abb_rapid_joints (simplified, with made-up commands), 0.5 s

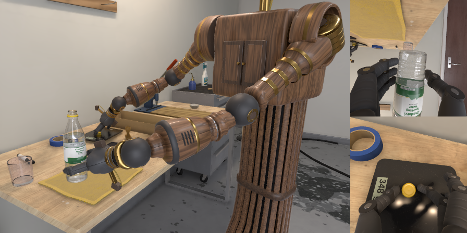R joints -14 56 80 17 -53 153, 434 -745 38, 30 -58 -76, -80 -59 14, 35, tips 0 -27 144, 23 78 144, 0 26 146, -23 86 142. L joints 46 -15 35 -121 56 5, 746 -130 158, 33 -87 -37, 93 36 0, 54, tips 0 41 144, 23 -29 146, 0 -30 147, -23 -31 147. Torso joints 910. Camera 967 584 499, -62 -74 -26, -77 64 1
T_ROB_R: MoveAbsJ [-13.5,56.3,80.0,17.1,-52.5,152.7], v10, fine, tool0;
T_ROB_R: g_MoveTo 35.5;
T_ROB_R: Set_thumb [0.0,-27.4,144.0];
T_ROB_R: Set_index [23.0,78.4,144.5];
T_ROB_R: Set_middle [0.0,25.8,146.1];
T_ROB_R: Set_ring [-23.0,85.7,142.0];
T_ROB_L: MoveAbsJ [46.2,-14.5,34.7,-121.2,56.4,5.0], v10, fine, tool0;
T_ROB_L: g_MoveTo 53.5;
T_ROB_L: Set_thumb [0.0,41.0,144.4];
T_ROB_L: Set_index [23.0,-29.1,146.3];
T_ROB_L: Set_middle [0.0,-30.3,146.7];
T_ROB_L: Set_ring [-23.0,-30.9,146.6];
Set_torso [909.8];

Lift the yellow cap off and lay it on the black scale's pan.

T_ROB_R: MoveAbsJ [-18.0,63.5,85.3,21.6,-54.1,157.9], v80, fine, tool0;
T_ROB_R: g_MoveTo 77.7;
T_ROB_R: Set_thumb [0.0,-49.9,144.3];
T_ROB_R: Set_index [23.0,97.1,133.2];
T_ROB_R: Set_middle [0.0,45.9,146.2];
T_ROB_R: Set_ring [-23.0,98.7,132.7];
T_ROB_L: MoveAbsJ [45.7,-14.5,35.7,-121.5,56.7,5.3], v10, fine, tool0;
T_ROB_L: g_MoveTo 38.6;
T_ROB_L: Set_thumb [0.0,28.7,142.9];
T_ROB_L: Set_index [23.0,-24.3,145.2];
T_ROB_L: Set_middle [0.0,-23.6,145.2];
T_ROB_L: Set_ring [-23.0,-23.0,144.8];
